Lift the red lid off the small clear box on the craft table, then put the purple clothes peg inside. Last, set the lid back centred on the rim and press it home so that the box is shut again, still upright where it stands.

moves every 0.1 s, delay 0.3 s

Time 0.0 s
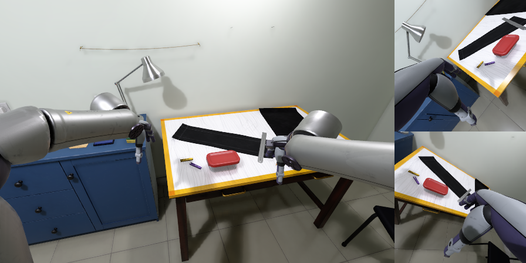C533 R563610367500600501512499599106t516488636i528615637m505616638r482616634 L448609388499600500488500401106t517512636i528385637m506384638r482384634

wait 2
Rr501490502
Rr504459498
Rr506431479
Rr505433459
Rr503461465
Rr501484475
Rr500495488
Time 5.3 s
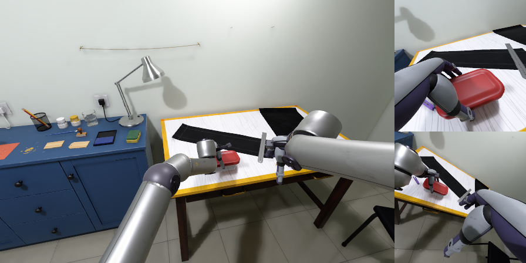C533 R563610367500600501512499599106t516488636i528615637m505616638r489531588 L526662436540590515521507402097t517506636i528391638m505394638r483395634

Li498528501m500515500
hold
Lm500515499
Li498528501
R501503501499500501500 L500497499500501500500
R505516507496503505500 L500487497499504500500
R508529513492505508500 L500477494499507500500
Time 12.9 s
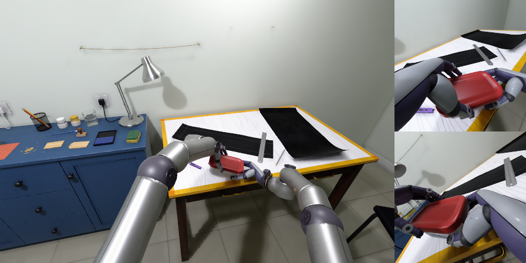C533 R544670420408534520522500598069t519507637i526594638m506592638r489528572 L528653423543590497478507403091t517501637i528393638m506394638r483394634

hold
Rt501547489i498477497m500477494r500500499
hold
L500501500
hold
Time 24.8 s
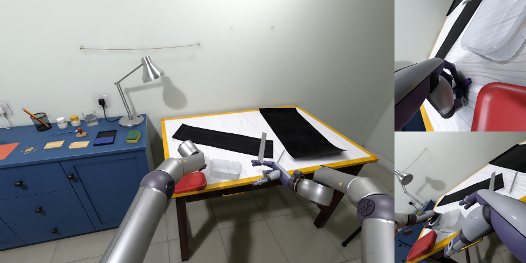C533 R562652401408534521522500597106t516488636i528615637m506616638r489530588 L492680439477597513452501412000t518462612i524437611m505468589r489472578

L500479500t500501500i500502500m500500497r500499497
L500468500m500499500r500499500
L501459500500501500500m500498503r500499503
L508457497501507502500t500498499i500502499m500499504r500499504
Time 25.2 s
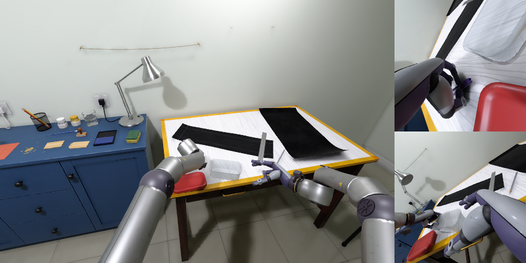C533 R562652401408534521522500597106t516488636i528615637m506616638r489530588 L492677438477596513452500412000t518461613i524437613m505469582r489473572

L517463493502513504500
L526475490504519505500
L532489487505524506500m500500501r500500502
L533497486506526506500i500503499
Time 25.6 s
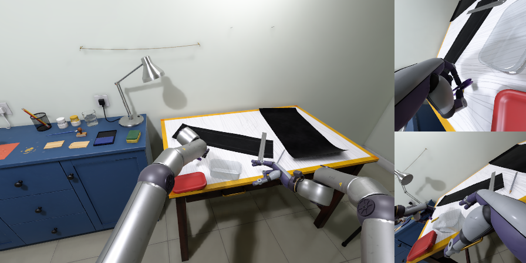C533 R562652401408534521522500597106t516488636i528615637m506616638r489530588 L494662438477596514448500415000t518463613i524438613m505468584r489471574

L533498486507527506500t500498498i500503498r500501500
L532499487507527505500t500497498i500504498m500500498r500500497
L532498487508526504500i500505497m500500496r500500496
L532498487508526503500t500496498m500500496r500500496
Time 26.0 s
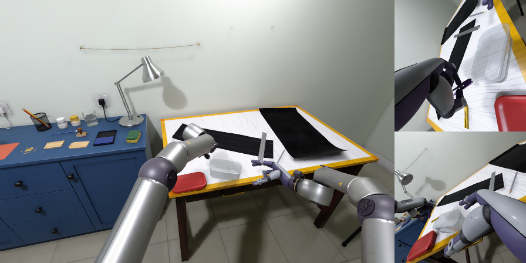C533 R562652400408534521522500597106t516488636i528615637m505616638r489530588 L507654433476592530423500436000t518462613i524438614m505468585r489471576

L531499487508526502500m500500496
L526499489507523501500i500505497
L520499491506518501500m500500498
L511500495503510500500
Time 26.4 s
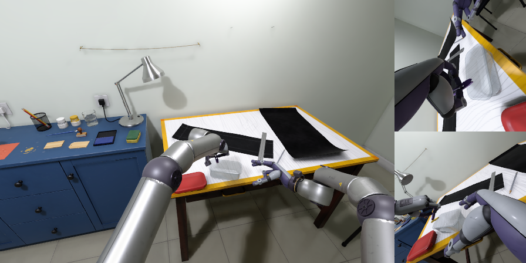C533 R562652401408534521522500597106t516488636i528615637m506616638r489530588 L521653429485586548404500471000t518462614i524438613m506468582r489471572

Lt500497498i500504498
Lt500499498i500503498m500500502
Lm500500504r500500502
Lt500499499m500500505r500500503
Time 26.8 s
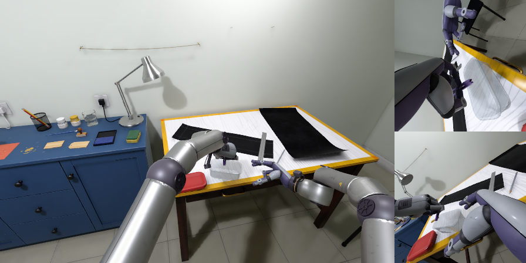C533 R562652401408534521522500597106t516488636i528615637m506616638r489530588 L531653425498582558400500497000t517462614i524438613m505468579r489472571

Lm500500504r500500504
hold
hold
hold
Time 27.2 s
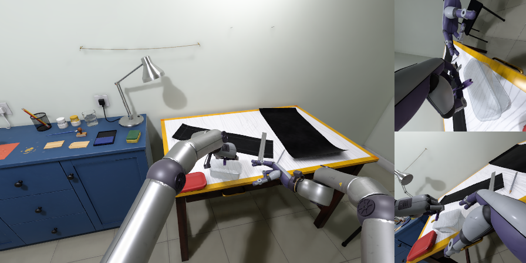C533 R562652401408534521522500597106t516488636i528615637m505616638r489530588 L531653425499582557400500498000t517462613i524438613m505468583r489472573

L500511500
L500523500m500499501r500500501
L499527500
L499523500
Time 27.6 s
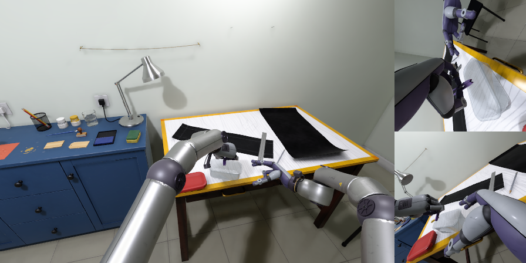C533 R562652401408534521522500597106t516488636i528615637m505616638r489530588 L531653425499582557400500498000t517462614i524438613m505468585r489472575

L500521500
L501521500
L500520500
L500518500
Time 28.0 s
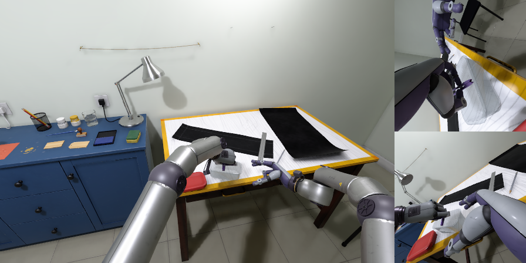C533 R562652401408534521522500597106t516488636i528615637m505616638r489530588 L530663425499582557400500498000t517462614i524438613m505467586r489472576

L500512500
hold
hold
Li500502499
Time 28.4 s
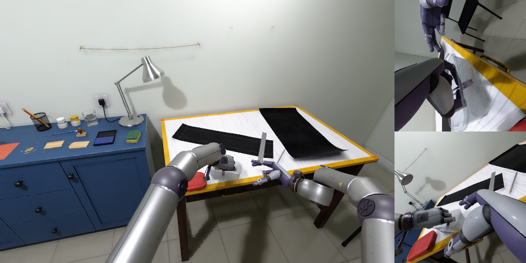C533 R562652401408534521522500597106t516488636i528615637m506616638r489530588 L531672425499582557400500498000t517462614i524438613m505467586r489472576

Lt500500499i500501500
Lt500501500i500499500
Lt500502500i500498500
Lt500502500i500497500
Lt500503500i500496500m500500501r500500501
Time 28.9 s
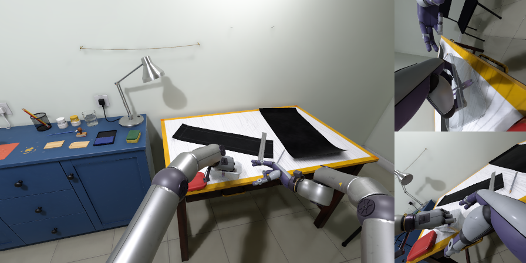C533 R562652401408534521522500597106t516488636i528615637m506616638r489530588 L531672425499582557400500498000t517462614i524438613m506467586r489472576

Lt500504500i501494500m500499507r500499506
Li501495501m500498509r500498509
Lt500502499m500497509r500498509
Lm500498506
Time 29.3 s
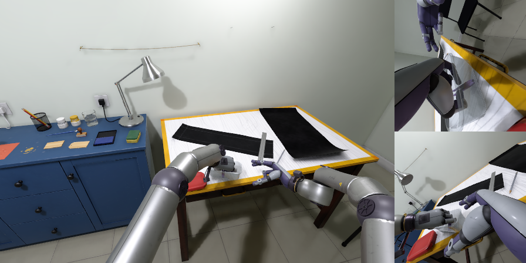C533 R562652401408534521522500597106t516488636i528615637m505616638r489530588 L531672425499582557400500498000t517465614i524435613m506467586r489472576

L500498500r500499503
L500486500
L500472500r500500501
L500465500
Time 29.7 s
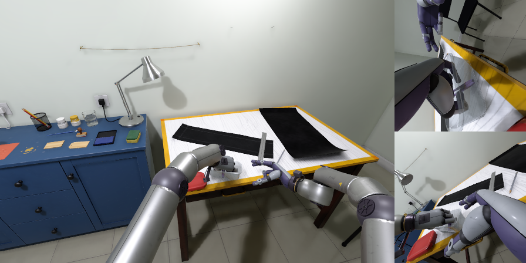C533 R562652401408534521522500597106t516488636i528615637m506616638r489530588 L531672425499582557400500498005t517468613i525430614m505464597r489470586

L500464500
L500465500
L500469500
L500483500
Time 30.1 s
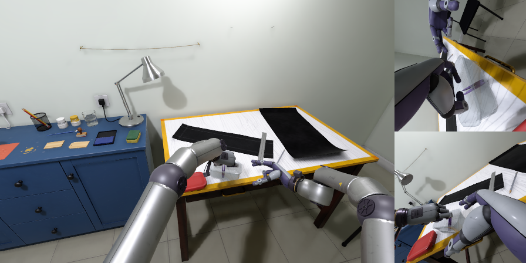C533 R562652401408534521522500597106t516488636i528615637m506616638r489530588 L531663425499582557400500498005t517468613i525430614m505464598r489469588

L500494500
hold
hold
hold
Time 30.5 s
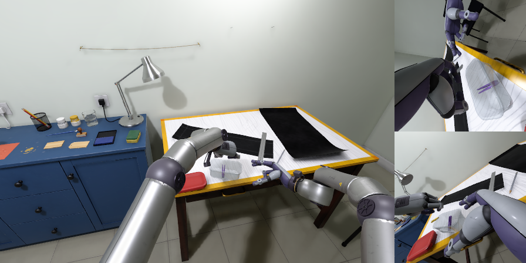C533 R562652401408534521522500597106t516488636i528615637m505616638r489530588 L531650425499582557400500498005t517468613i525430614m505464598r489469588

hold
Lt500501502i500497502m500499502
Lt502512513i502480509m500487514r500496507
Lt502534520i504455511m500455529r498474530
Lt501555511i506440501m500420524r495430538
Lt498557491i505452493m500415505r492404519
Lt496539483i503470489m500439490r493419495
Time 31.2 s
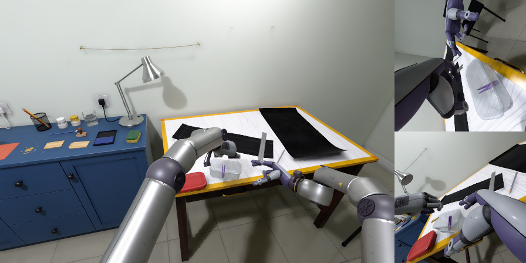C533 R562652401408534521522500597106t516488636i528615637m506616638r489530588 L531650425499582557400500498012t518471617i525424618m505461602r489469590

Lt498520486i501486493r496459488
Lm500486492r498482491
Lt500503496r499490494
hold
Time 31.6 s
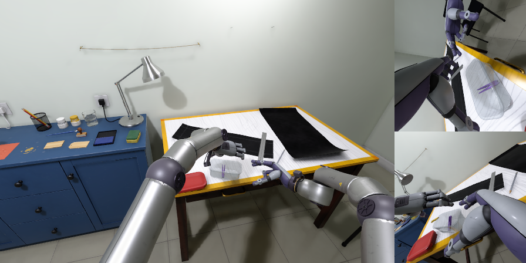C533 R562652401408534521522500597106t516488636i528615637m506616638r489530588 L531650425499582557400500498106t517530625i531361618m506368622r481375623

L495501500499498501500t500493507i499506506m500505506r501505505
L486503500496493501500t500490509i499511510m500512511r501513511
L476505500492488501500t500491508i498513511m500512511r501513511
L469506501490484501500t500490507i498513510m500513510r501512510
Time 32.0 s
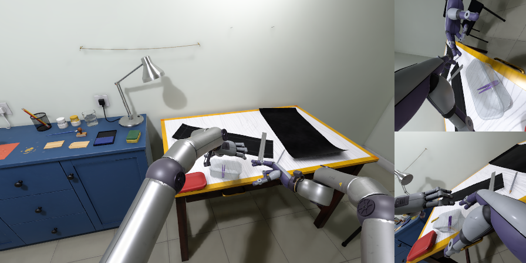C533 R562652401408534521522500597106t516488636i528615637m506616638r489530588 L531650425499582557400500498106t517541615i532355614m505354615r479355612

L464507501490481501500t500490506i499512509m500512509r501512508
L465506500490480501500t500492505i499511508m500512508r501512508
L466503500491480500500t500495503i499505504m500505503r501505503
L466503500492479500500t500497502i499506503m500505503r500503502
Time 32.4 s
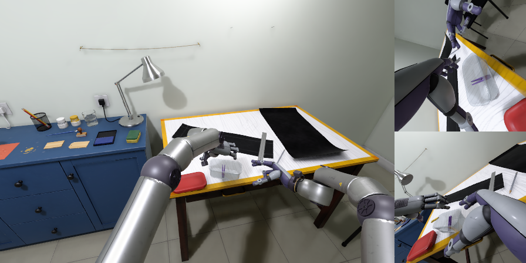C533 R562652401408534521522500597106t516488636i528615637m505616638r489530588 L521652425489587548402498481106t516530625i530369627m506368627r481369625

L468501500494479500500t500497502
L470500499495478499500t500495503
L470498499496478498500t500499499i500502501m500502501
L473498499497478497500t500499500i500500501m500501500
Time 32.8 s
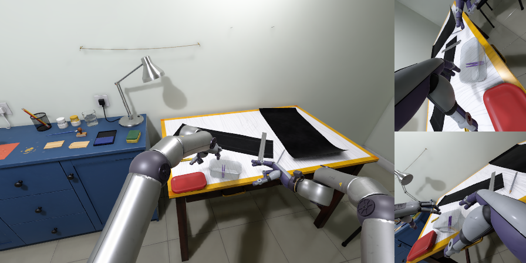C533 R562652401408534521522500597106t516488636i528615637m505616638r489530588 L505655424476593530412493453106t517521631i529379634m505379634r482379631

L476497499498478496500t500497501i500499500
L478497499500478495500t500493503i500502500m500501500
L481497498501479494500t500500501i500500499m500499500
L483497496501479492500t500501500i500500499
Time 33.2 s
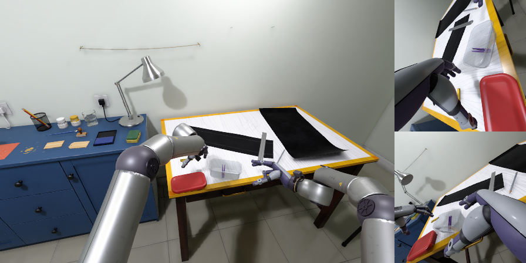C533 R562652401408534521522500597106t516488636i528615637m506616638r489530588 L492654423471595515432491427106t517518632i529383636m506382636r482381632

L486497495501480491500
L489496494502480490500
L492497492503481489500
L495498489503482487500
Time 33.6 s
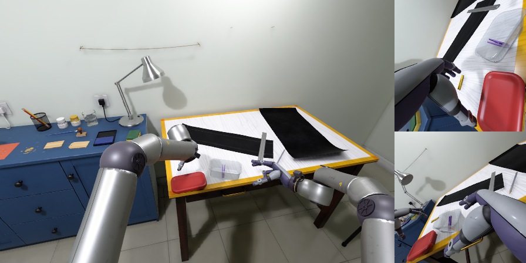C533 R562652401408534521522500597106t516488636i528615637m506616638r489530588 L483653422477597507458497409106t516516634i529383635m506381636r482381632

L498499487502483486500
L501500484502485486500
L502501481501486484500
L504501479500486483500
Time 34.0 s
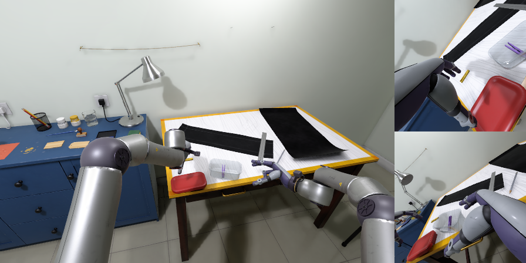C533 R562652401408534521522500597106t516488636i528615637m506616638r489530588 L480652418491599507485506401106t516516634i529383635m505381636r482381632

L505501479500488485500
L505502482500491488500
L504502488499494491500
L501500495499497495500
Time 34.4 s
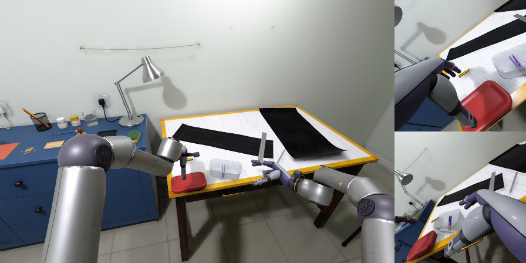C533 R562652400408534521522500597106t516488636i528615637m505616638r489530588 L482652411512599510509509401106t516516634i529383635m505381636r482381632

L500500499
L500500500
hold
L499507501
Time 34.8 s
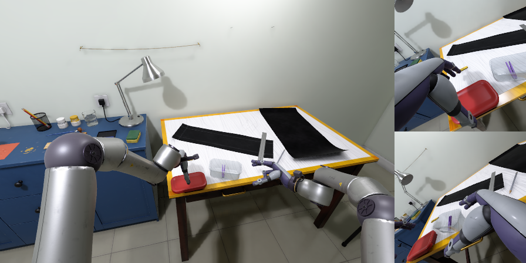C533 R562652401408534521522500597106t516488636i528615637m506616638r489530588 L484652405524596512519507402106t516516634i529383635m505381636r482381632

L498521501
L497532502
L497537502
L498535501500499500500
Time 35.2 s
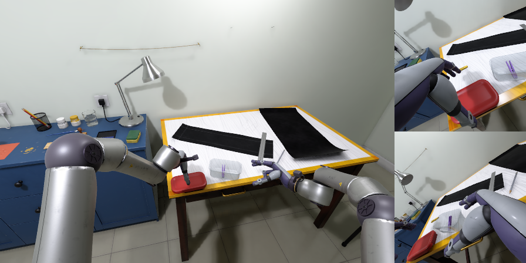C533 R562652401408534521522500597106t516488636i528615637m506616638r489530588 L483655406524596511519507402106t516516634i529383635m505381636r482381632

L499530500
L500520501
L499510500
hold
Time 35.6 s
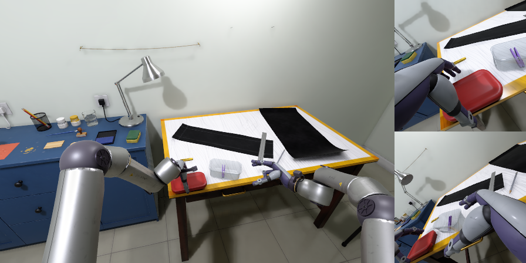C533 R562652401408534521522500597106t516488636i528615637m505616638r489530588 L483669406524596512520507402106t516516634i529383635m505381636r482381632

L500500500
hold
Lt500495503i500502502m500505502r500505502
hold
Lt500495502i500504502m500505501r500504501
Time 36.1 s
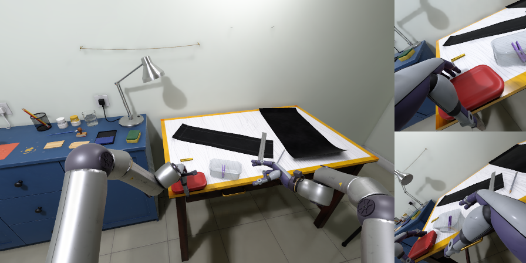C533 R562652401408534521522500597106t516488636i528615637m505616638r489530588 L482673406524596512520507402106t516516634i529383635m505381636r482381632

Lt500496501i499505501m500505500r500505500
Li500505501m500505500r500505500
Lt500496500i500505500m500505500r501506500
Lt500494500i500505500m500505500r501506500
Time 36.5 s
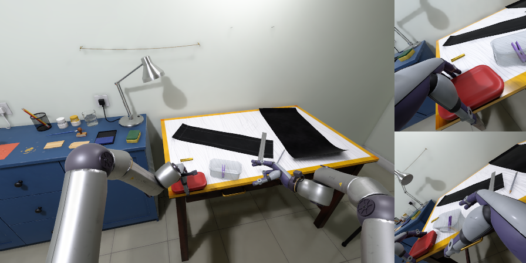C533 R562652401408534521522500597106t516488636i528615637m506616638r489530588 L482673406524596512520507402106t517511636i528386637m506387638r483386634

Li500505500m500505500r501506500
Lt500499500i500501500m500505500r501506500
Lt500491501i500504501m500502500
Lt500470502i499515502m500506500
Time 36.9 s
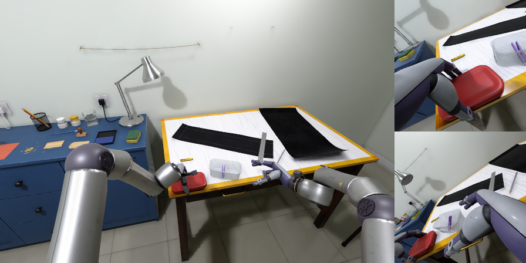C533 R562652401408534521522500597106t516488636i528615637m505616638r489530588 L482673406524596512520507402097t517505637i528392638m506393638r483393634

Lt501450497i498526501m500512499r500506501
Lt502444494i498530500m500516499r501509501
Li498531500m500517499
Li498531500r501509501
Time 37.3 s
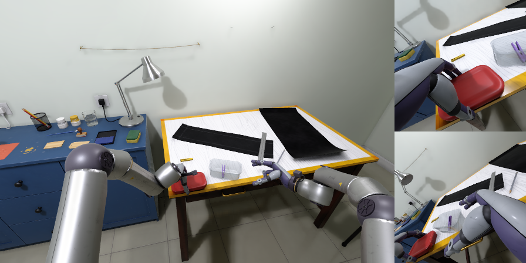C533 R562652401408534521522500597106t516488636i528615637m505616638r489530588 L482673406524596512520507402093t517503637i528394638m505395638r483395633

Li498531500
Li498531500
L500492500
L500477500
L500463500
L500455500
L505454502500502501500
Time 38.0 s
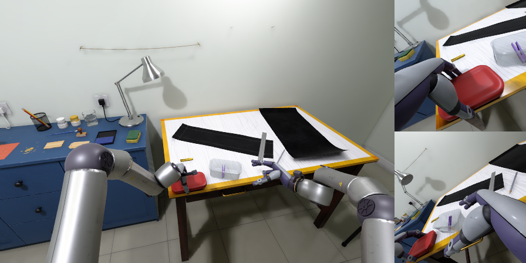C533 R562652401408534521522500597106t516488636i528615637m505616638r489530588 L482672406524596512520507402091t517502637i527394638m505395638r483395634

L514456504501504502500
L526466507502506503500
L541482511503509504500
L552497514504512505500
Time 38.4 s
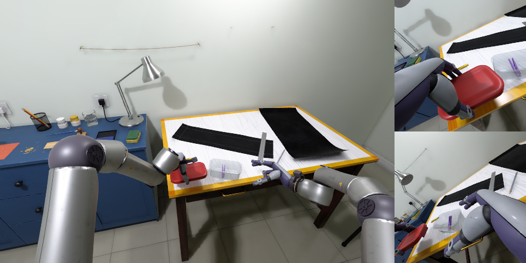C533 R562652401408534521522500597106t516488636i528615637m505616638r489530588 L483654406524597511519507402091t517502637i527394638m505395638r483395634

L555502515505513506500
L555503516505513505500
L554503515506512505500
L551503514506511504500
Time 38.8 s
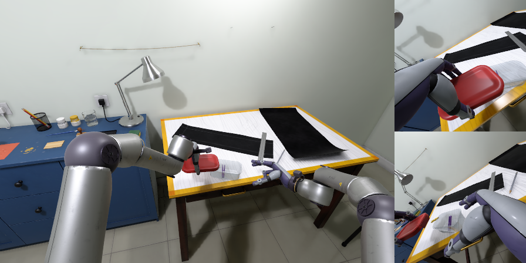C533 R562652401408534521522500597106t516488636i528615637m505616638r489530588 L499645411520597512506511401091t517502637i527394638m505395638r483395634

L543503512505509503500
L530502509503507502500
L514500505
L503499502
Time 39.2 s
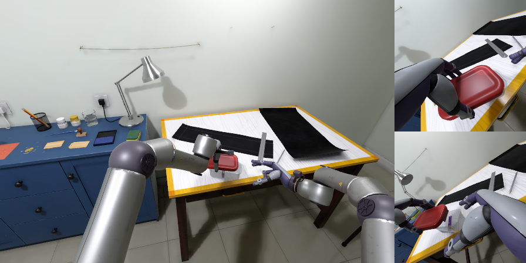C533 R562652401408534521522500597106t516488636i528615637m505616638r489530588 L522647417514598516486518403091t517502637i527394638m506395638r483395634

L500500501501500500500
hold
hold
L499507501499501499500
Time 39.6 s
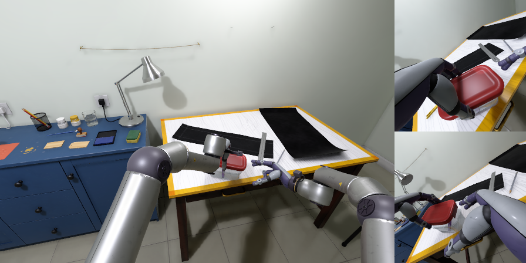C533 R562652401408534521522500597106t516488636i528615637m506616638r489530588 L530647419513598517480520404091t517502637i527394638m505395638r483395634

L499514503498502498500
L499518502
L500518501
L499517500
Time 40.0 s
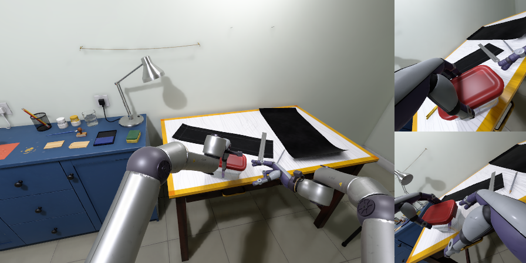C533 R562652401408534521522500597106t516488636i528615637m506616638r489530588 L530648420514597518479520404091t517502637i527394638m505395638r483395634

L499512500
L497507501
L494503502
L493500503500500499500
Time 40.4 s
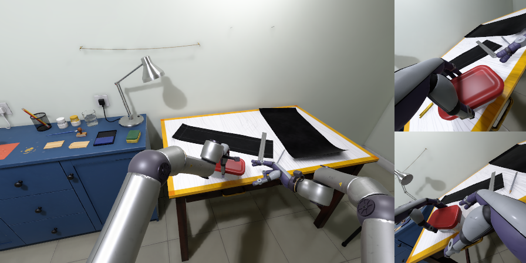C533 R562652401408534521522500597106t516488636i528615637m505616638r489530588 L530656420515597516478519404091t517502637i527394638m506395638r483395634

L493501504499500498500i498531500r500508500
L495502505499500497500
L497503505499500496500
L499503505
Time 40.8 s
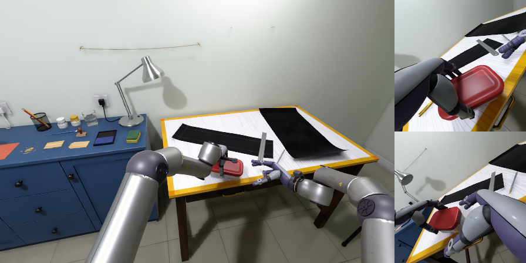C533 R562652401408534521522500597106t516488636i528615637m505616638r489530588 L528658421516597516478520404091t517502637i527394638m506395638r483395634

L500501506499500499500
L501501506498500499500
L500502505497500500500
L500502505496500500500
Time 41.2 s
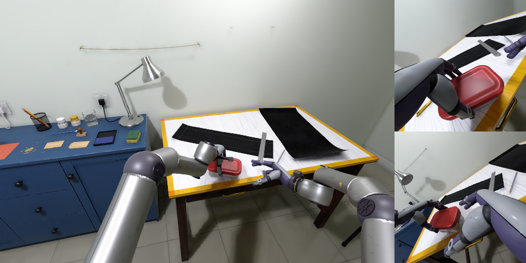C533 R562652401408534521522500597106t516488636i528615637m505616638r489530588 L526659423520597515479519404091t517502637i527394638m506395638r483395634

L500502504496500500500
L498502504496499500500
L499503503496499500500
L500504503495499500500
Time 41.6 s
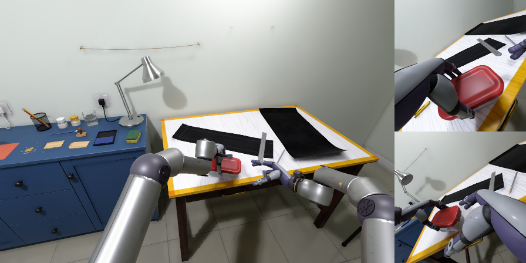C533 R562652401408534521522500597106t516488636i528615637m505616638r489530588 L526660425521597510479515403091t517502637i527394638m506395638r483395634

L501504502495500500500
hold
L501502499
hold
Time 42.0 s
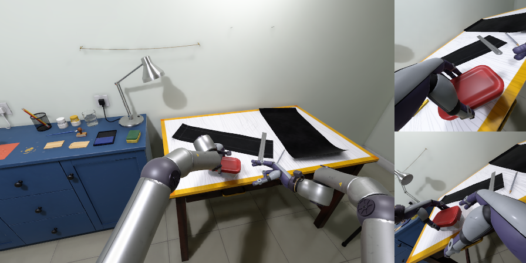C533 R562652401408534521522500597106t516488636i528615637m506616638r489530588 L526661426522598503480508402091t517502637i527394638m505395638r483395634

L501501500499500500500
hold
hold
Lt502447493i498531500r500509501
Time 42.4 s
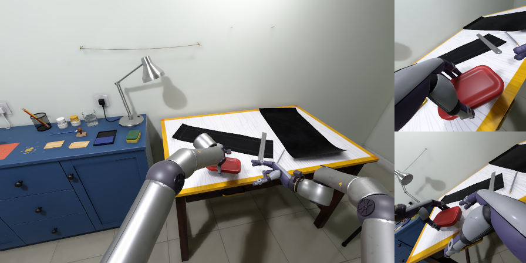C533 R562652401408534521522500597106t516488636i528615637m506616638r489530588 L526662426522598501480505402091t517502637i527394638m506395638r483395633

L500503499
L500507499
L500511499
L500515499
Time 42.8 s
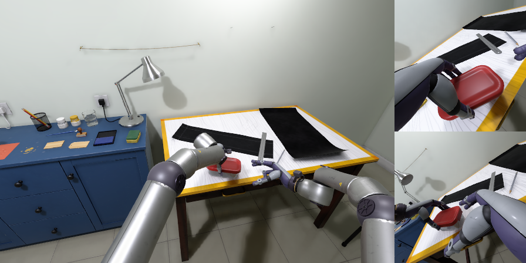C533 R562652401408534521522500597106t516488636i528615637m506616638r489530588 L526662426522598500480505402091t517502637i527394638m505395638r483395633

L500519499
L500522498t503445493
L500523498
hold
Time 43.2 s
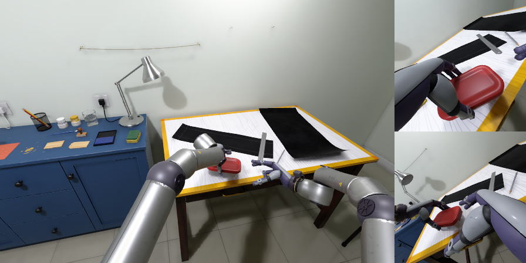C533 R562652401408534521522500597106t516488636i528615637m505616638r489530588 L527662426522598501480506402091t517503637i527395638m506395638r483396634

L500522498
L500515498
L500508499
L501503499
